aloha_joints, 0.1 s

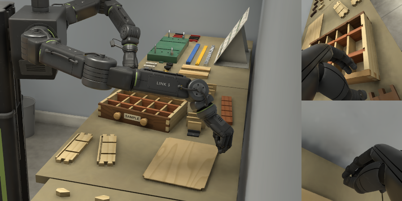R joints 88 49 -100 54 69 -51 48, 672 -469 79, -1 0 -100, 86 -52 0, 0, tips 14 38 103, 20 44 105, 4 41 105, -8 35 50, -18 34 46. L joints 108 56 -120 127 107 -42 -32, 380 120 93, 0 6 -100, 0 100 6, 39, tips 13 -13 105, 20 -65 106, 6 -65 105, -8 -34 55, -18 -32 50. Torso joints 721. Base. Camera 368 -1660 720, 6 92 -38, 100 -5 4
[1.880, 0.983, -2.091, 2.208, 1.859, -0.735, -0.560, 0.48, 0.013, -0.013, 0.105, 0.020, -0.065, 0.106, 0.006, -0.065, 0.105, -0.008, -0.034, 0.055, -0.018, -0.032, 0.050, 1.534, 0.858, -1.752, 0.948, 1.204, -0.897, 0.829, 0.00, 0.014, 0.038, 0.103, 0.020, 0.044, 0.105, 0.004, 0.041, 0.105, -0.008, 0.035, 0.050, -0.018, 0.034, 0.046, 0.721, 0.000, 0.000, 0.000]

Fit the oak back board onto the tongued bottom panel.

[1.879, 0.983, -2.091, 2.208, 1.860, -0.735, -0.561, 0.48, 0.013, -0.013, 0.105, 0.020, -0.064, 0.105, 0.006, -0.065, 0.105, -0.008, -0.034, 0.055, -0.018, -0.032, 0.050, 1.471, 0.836, -1.753, 0.923, 1.181, -0.843, 0.864, 0.00, 0.013, 0.040, 0.102, 0.020, 0.042, 0.105, 0.004, 0.040, 0.105, -0.008, 0.035, 0.050, -0.017, 0.034, 0.046, 0.721, 0.000, 0.000, 0.000]
